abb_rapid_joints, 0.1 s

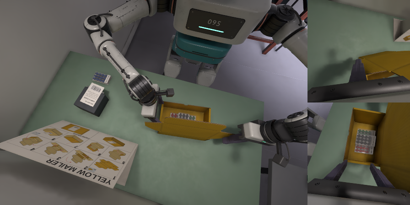R joints 92 38 -89 93 102 -81 -44, 483 -113 831, -4 27 -96, 99 15 0, 90. L joints 88 47 -75 91 96 -85 53, 535 185 884, 14 -31 -94, 12 -94 32, 0. Torso joints 235. Base. Camera 676 -81 1501, -33 -10 -94, -29 96 0
T_ROB_R: MoveAbsJ [91.9,38.1,-89.1,93.3,102.4,-80.7,-44.2], vmax, fine, tool0;
T_ROB_R: g_MoveTo 90.0;
T_ROB_L: MoveAbsJ [88.0,46.6,-74.9,91.3,95.9,-85.2,53.4], vmax, fine, tool0;
T_ROB_L: g_MoveTo 0.0;
Set_torso [234.7];
Set_base [0.0,0.0,0.0];

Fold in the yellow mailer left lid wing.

T_ROB_R: MoveAbsJ [91.2,37.9,-89.7,93.1,101.6,-80.2,-44.2], vmax, fine, tool0;
T_ROB_R: g_MoveTo 90.4;
T_ROB_L: MoveAbsJ [88.1,49.2,-75.0,102.1,92.8,-84.4,61.5], vmax, fine, tool0;
Set_torso [233.8];
Set_base [0.0,0.2,0.0];
